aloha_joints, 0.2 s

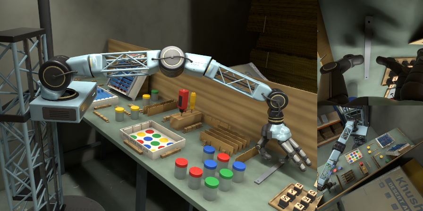R joints -3 77 -33 37 27 62 32, 1031 -148 52, 14 -15 -98, 67 -71 21, 31, tips 0 -28 158, 30 125 156, 0 26 160, -30 124 157. Torso joints 563. Base. Camera 480 -1136 672, 2 93 -37, 100 0 6
[-0.054, 1.344, -0.581, 0.641, 0.477, 1.082, 0.564, 0.20, 0.000, -0.028, 0.158, 0.030, 0.125, 0.156, 0.000, 0.026, 0.160, -0.030, 0.124, 0.157, 0.563, 0.000, 0.000, 0.000]

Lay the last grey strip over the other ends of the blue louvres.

[-0.053, 1.361, -0.577, 0.638, 0.478, 1.068, 0.569, 0.21, 0.000, -0.028, 0.158, 0.030, 0.125, 0.157, 0.000, 0.027, 0.160, -0.030, 0.125, 0.157, 0.563, 0.000, 0.000, 0.000]
